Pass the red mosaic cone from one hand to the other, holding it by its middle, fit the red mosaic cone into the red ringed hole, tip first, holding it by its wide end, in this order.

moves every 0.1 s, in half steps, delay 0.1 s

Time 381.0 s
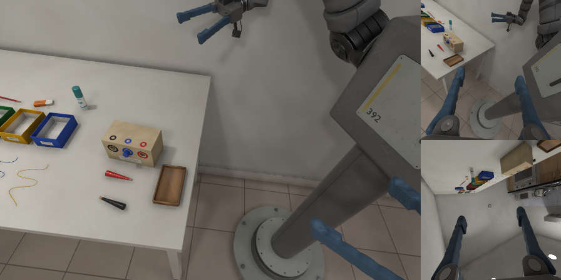C549 R489579430417528452551503414124e538495411 L559574287473542587590479538124e626610208

hold
R489502495504498499500
R473506486512494495500
R453508476521490492500
R436512468528488490460
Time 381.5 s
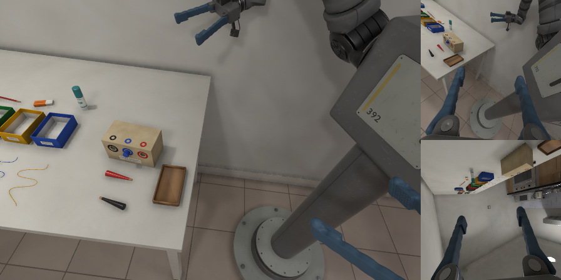C549 R486580428419531451553505415124e537495408 L559574287473542587590479538124e626610208

R427514464533486489460
R420516461537484488460
R416516458539482487460e470550383
R415516458539484487460e476556386
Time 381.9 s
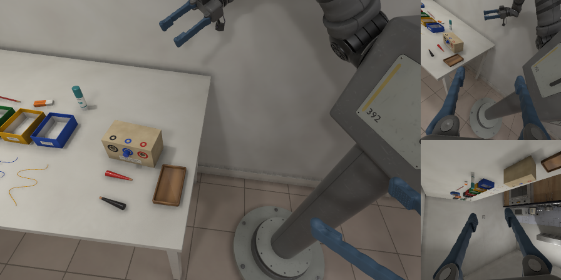C549 R474582422426546451561518423061e532499391 L559574287473542587590479538124e626610208

R415516458539484487476e479560396
R415516458539484489500e484562407
R415516458539484489500e485564418
R415516458539484489500e486566427
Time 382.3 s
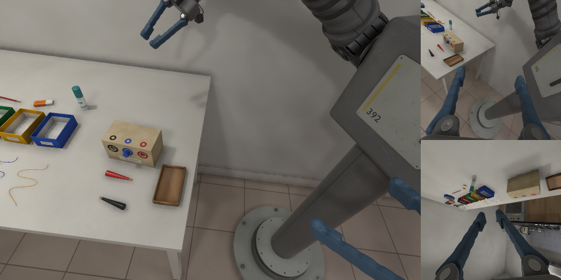C549 R459585415435563457571529436025e528509373 L559574287473542587590479538124e626610208

R414514460539484489500
R416514460539484487500
R416514460537484488500
R418516461537484488500
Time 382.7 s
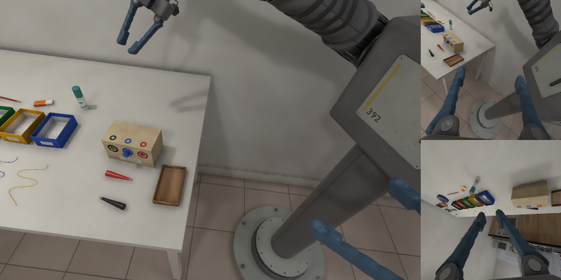C549 R444588408445577467580536451025e525521362 L559574287473542587590479538124e626610208

R427514466534486491500
R440512472529488492500
R458506479520492496500
hold
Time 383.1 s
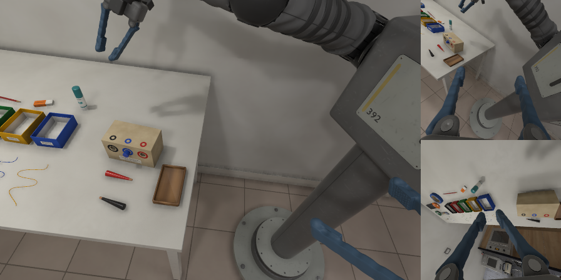C549 R432590402453585478586539466025e523530358 L559574287473542587590479538124e626610208

R492500498
hold
R500500500500500500500
hold
hold
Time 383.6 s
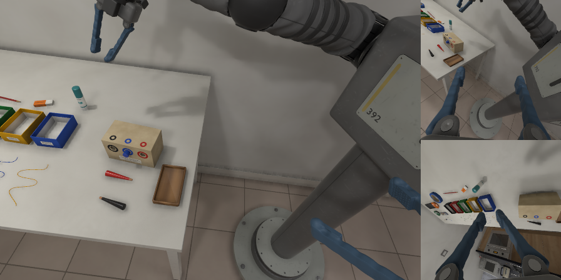C549 R430590401453586480586539468025e522532358 L559574287473542587590479538124e626610208

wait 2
R499500504502498501500
R498502508505496504500e495520494
R495502511509492505500e492536491
R493502508513488506500e491552487
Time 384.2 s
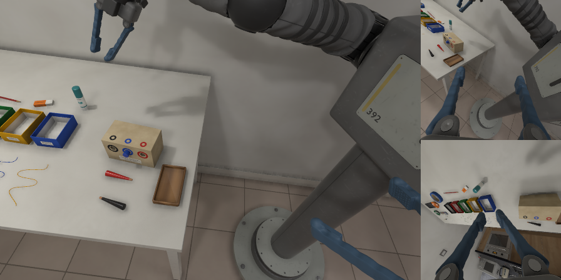C549 R430590402453586481586540469025e522533358 L559574287473542587590479538124e626610208

R491500508519484508500e492562485
R489500501524478509500e493576481
R488500490528470511500e494588479
R488502471533462510500e498598479
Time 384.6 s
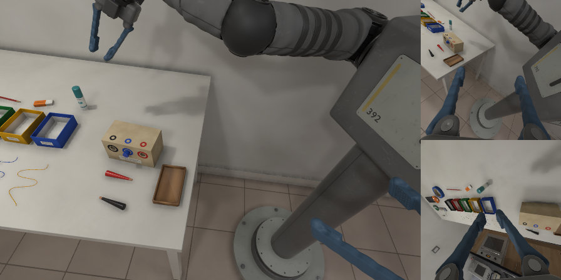C549 R428590403451586486587547484025e521543356 L559574287473542587590479538124e626610208

R490506451534454510500e504606478
R493512427537446509500e511614476
R497522405538440507500e517618478
R503534384540434506500e525618478
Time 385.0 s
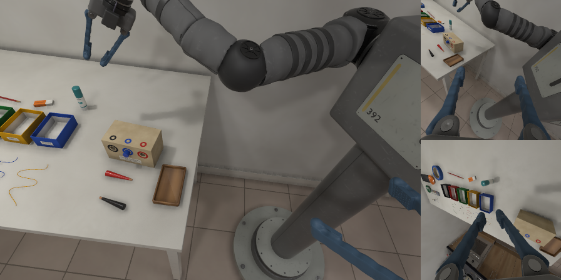C549 R427591394449586491584552519025e521560352 L559574287473542587590479538124e626610208

R513548366539428503500e531616480
R526560356538424499500e537612482
R538570351535422496500e542606485
R549576352533424495500e543596488
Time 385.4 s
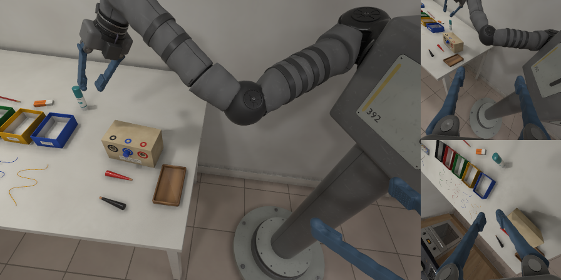C549 R429599372452587491565542563025e526581348 L559574287473542587590479538124e626610208

R556578362527430493500e545586490
R560576376523436492500e542574492
R559570392519444491500e539560495
R553560414515454492500e533546495
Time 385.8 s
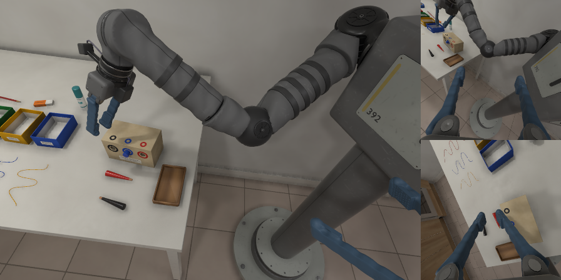C549 R439612348460591488534527590025e534597346 L559574287473542587590479538124e626610208

R540546437510466495500e524532497
R525528464506478495500e515518498
R513512483
hold
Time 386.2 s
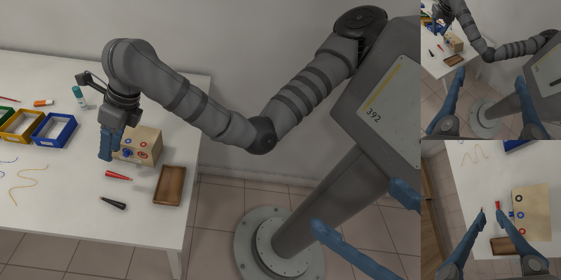C549 R445620338465593487517520596025e539604345 L559574287473542587590479538124e626610208

R501500498
hold
hold
R499514502504500493500e490500512
R499530502508502486500e482496520
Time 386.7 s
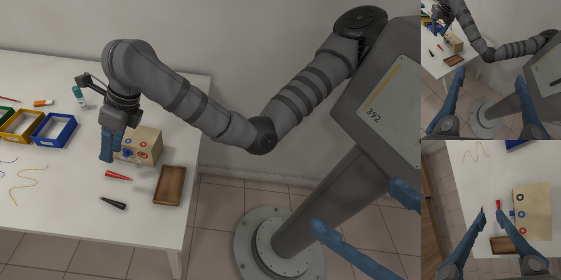C549 R446620337466593487516520597025e539604345 L559574287473542587590479538124e626610208

R499546504515502477500e474488524
R499554504518504474500
R499560502519502472500
R499562502519504470500
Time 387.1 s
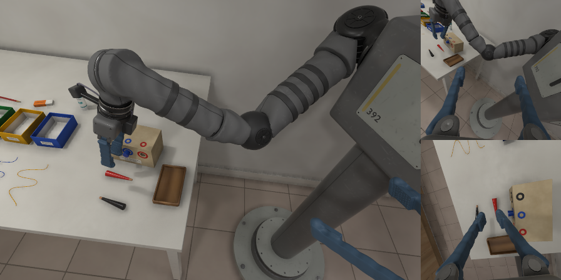C549 R446627337476597494519510598025e535602348 L559574287473542587590479538124e626610208

R499562502519502470500
R499564504519504472500
R501568502512502481500
R501572502507502490500
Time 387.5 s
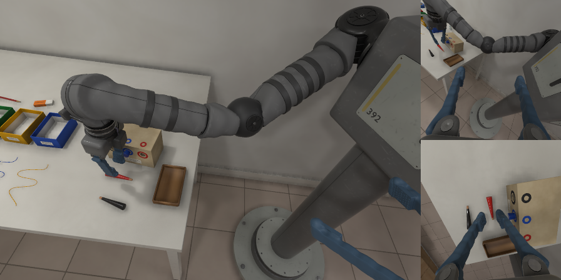C549 R446638338494600506521495598025e528594352 L559574287473542587590479538124e626610208

R501564502
R500550500
R500530500
R498516499
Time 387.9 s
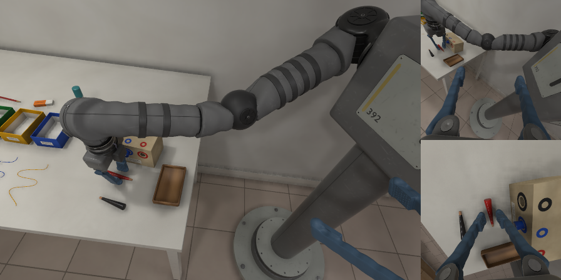C549 R446649338499599510522490597025e526593356 L559574287473542587590479538124e626610208

hold
hold
R500508500500500500475
hold
hold
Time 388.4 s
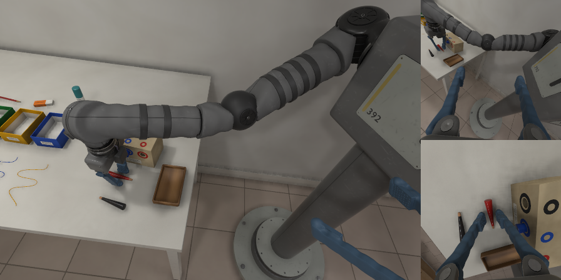C549 R446650338499600509521491597025e526594356 L559574287473542587590479538124e626610208

hold
hold
hold
hold
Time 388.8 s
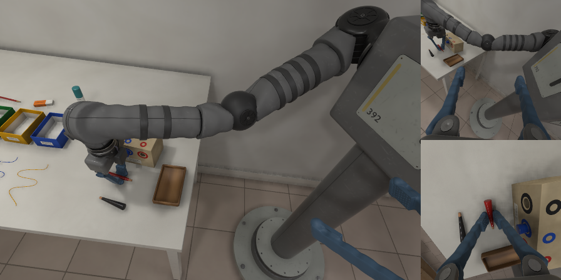C549 R446650338499600509521491597010e526594356 L559574287473542587590479538124e626610208

hold
R499476502 L474508503494502507500
R500452500500496500500 L444518504487506515500
R500432494500482500500 L410528509480508523500
R501434490500468500500 L391536509477510529460
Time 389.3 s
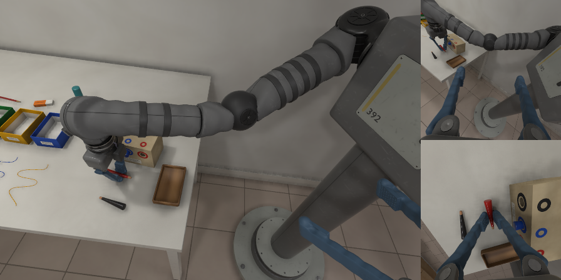C549 R446647338498600509521491597010e526593355 L556575288473544586591483538124e624609208

R500446485499458502500 L376540511474512532460e419478513
R498458485499454502500 L369544511471512535460e416478521
R499468483499452502500 L365544512471512535500
R499472483498452501500 L364544514470510537500
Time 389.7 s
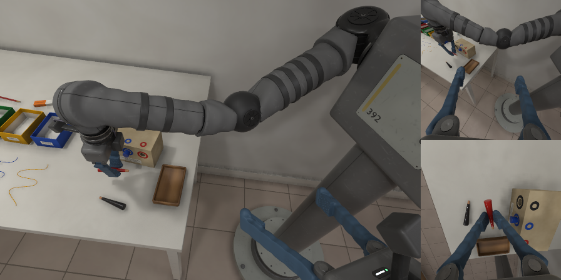C549 R446637335495600508496492600010e527591353 L533583290471552580595507530122e610604210

R499472483498452501500 L363542511470510537460
R501472484498454501500 L365542512470510537460
R499472483498454501500 L363542511470510537460
R501472484498454501500e499502502 L365542512470510537460e429482543
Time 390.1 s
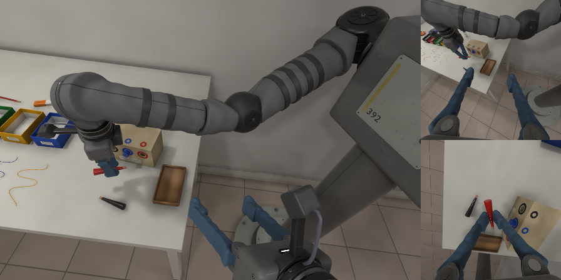C549 R445632333493600505471493595010e527591352 L512589292466558574593529521084e597600214

R499472483497452503500 L362542513470510537460e429484550
R501472484497452503500 L362542513470510537466e431486555
R499474483498452501500 L362542513470512537500e433484555
R499474483499454502500 L365542512470512537500e436482560
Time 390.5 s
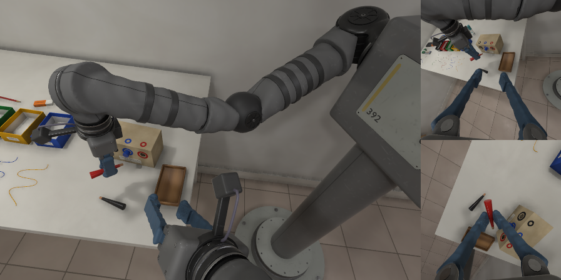C549 R446627330489599501442493581010e527591352 L486598294457562565585553505042e584596222

R499472483499454502500 L363542511470510537500e437482565
R501472484497454503500 L363542511470510537500e438482569
R501472484497454503500 L362542513470510537500e439482578
R500474485498454501500 L364540514470510537500
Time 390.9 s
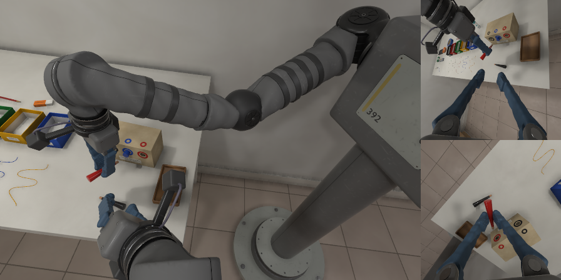C549 R445622327488599497422493562010e527590352 L462605296449563558572569488031e572592233

R500476485498460501500 L367542519470510537500
R500480487498468501500 L377540526471510535500
R500490492500480500500 L413534539477508529500
R499494496500488500500 L452526548484504520500
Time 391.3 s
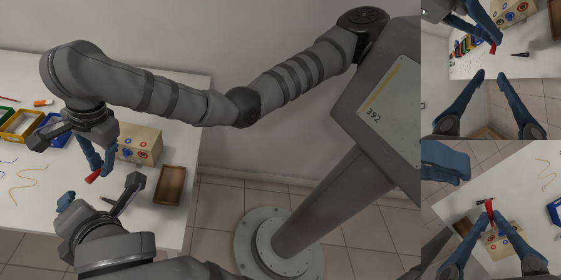C549 R446618324488599493411492544010e526588352 L443611299441562553557577473031e561587249

R501496498500494500500 L484516541
L497510530
L502504515
hold
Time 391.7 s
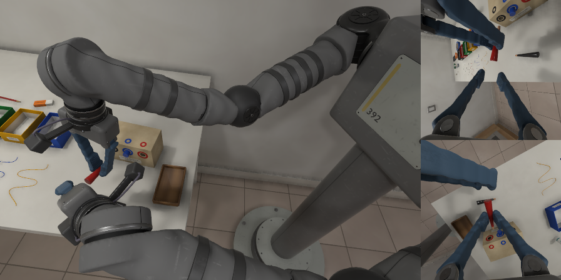C549 R445618324489599493408492539010e525587352 L437615306437560550550580466031e559587256

L501500502
hold
hold
L506504514
L513508527
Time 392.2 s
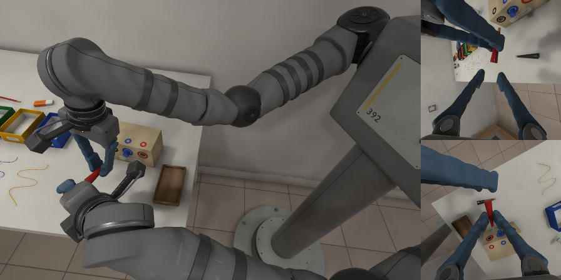C549 R446618324489599493408492539010e525587352 L437615307437560549550580466031e559588256

L517510534
L514508529
L509504519
L505502512
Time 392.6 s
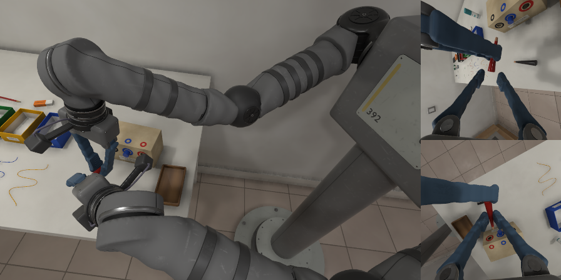C549 R446618324489599493408492539010e525587352 L440617312437560549550580466031e560590256

hold
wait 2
L500500500500500500468
hold
hold
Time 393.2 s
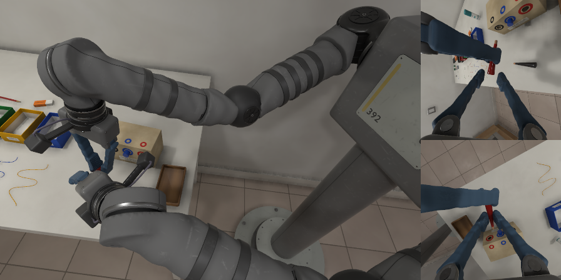C549 R446618324489599493408492539010e525587352 L440617313437560549550580466031e560591256

hold
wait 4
R500500500500500500534
hold
hold
